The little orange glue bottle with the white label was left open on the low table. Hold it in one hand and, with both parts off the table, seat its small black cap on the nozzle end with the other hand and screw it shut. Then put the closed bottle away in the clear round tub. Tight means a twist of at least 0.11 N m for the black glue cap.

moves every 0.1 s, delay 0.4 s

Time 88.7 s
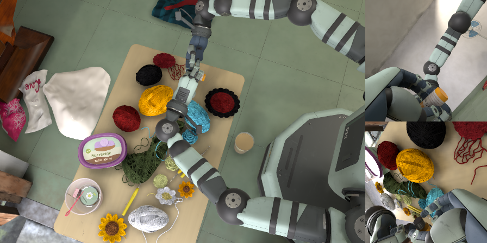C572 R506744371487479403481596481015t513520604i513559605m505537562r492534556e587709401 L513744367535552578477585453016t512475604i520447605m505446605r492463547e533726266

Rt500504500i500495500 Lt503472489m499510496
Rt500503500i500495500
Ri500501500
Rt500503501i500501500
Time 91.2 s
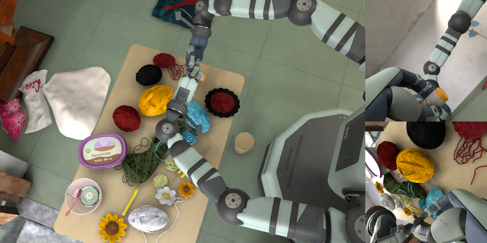C572 R506744371487479403481596481006t512528605i513554605m505537558r492534552e587709401 L513745367535552578477585453016t512476604i520447605m506447605r492463547e533726266

Rt500500499
R501499498i500498500
R502500497i500498500
hold
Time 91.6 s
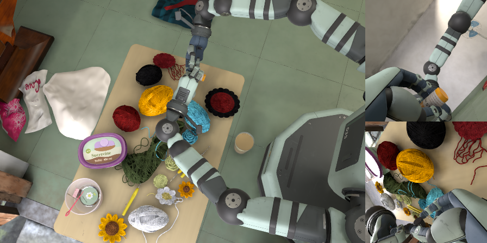C572 R506744371487479403481596481008t512526605i513556605m505537558r492534552e587709401 L513744367535552578477585453016t512476604i520448605m506446605r492463547e533726266

hold
Rt501501500
hold
hold
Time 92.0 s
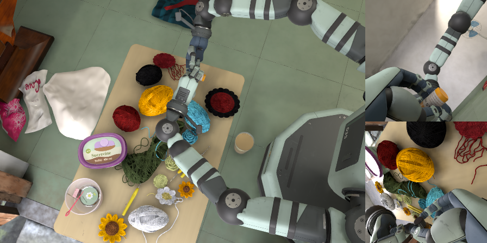C572 R506745371487479403481596481008t512526604i513554605m505537558r492534552e588709401 L513745367535552578477585453016t512476604i520448605m506446605r492463547e533726266

Rt500498500i500498500m500500504r500500503 Lt505472488
Ri501496500
Rr500500503
Ri501496500
Rt500506499i500494498
Rt501514496i501487495m500500497r500500498
Rt502521493i503482492
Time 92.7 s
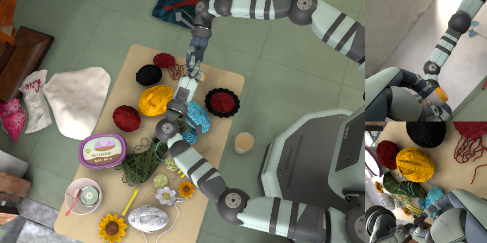C572 R506745371487479403481596481008t513524604i513552605m505537562r492534555e588709401 L513744367535552578477585453016t512476604i520447605m506446605r492463547e533726266

Rt502519493r500500497
Ri503482492m500500497
Ri503481492r500500498
Rm500500497r500500498
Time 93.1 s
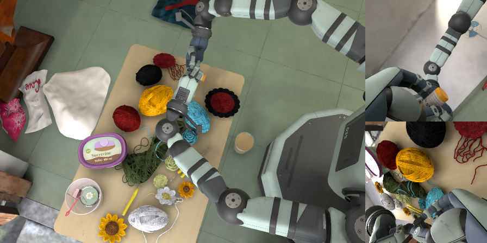C572 R506745371487479403481596481005t513526604i513550605m505537561r492534554e588709401 L513744367535552578477585453016t512476604i520447605m506446605r492463547e533726266

Rr500500498 Lt506472488
hold
Rm499499503r500500498
Rm499500504
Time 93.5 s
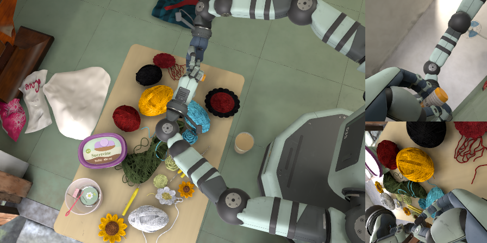C572 R506745371487479403481596481004t513528603i513550605m505537557r492534552e588709401 L513745367535552578477585453016t512476604i520447605m506446605r492463547e533726267

Rt502517494m500500504
Rm500500504
Rm500499503
hold
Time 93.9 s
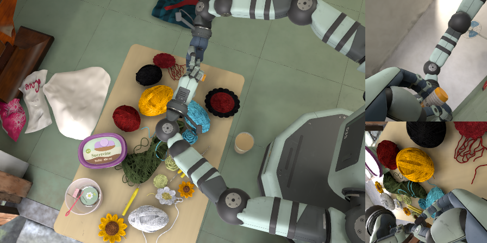C572 R506745371487479403481596481003t513528603i513550605m505537557r492534550e588709401 L513744367535552578477585453016t512476604i520447605m506446605r492463547e533726267

Rm500499502
hold
hold
hold
Rm500499502
